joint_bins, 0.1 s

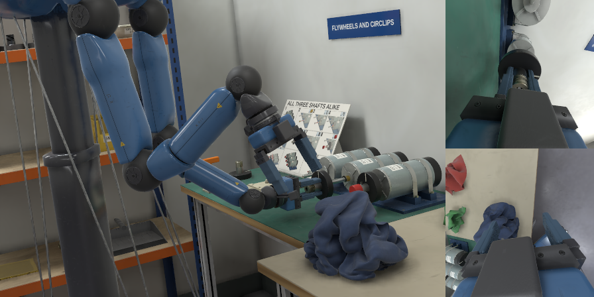R joints 12 6 125 0 -105 33, 507 -306 259, 43 -9 -90, -65 -72 -24, 94. L joints -11 -5 65 -116 -53 -141, 516 296 76, 82 57 -1, 1 0 100, 29. Torso joints 753. Camera 595 -1547 562, -19 97 -18, 98 17 -11

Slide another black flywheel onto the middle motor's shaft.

128 128 128 128 128 128 255 128 128 128 128 128 128 1 128
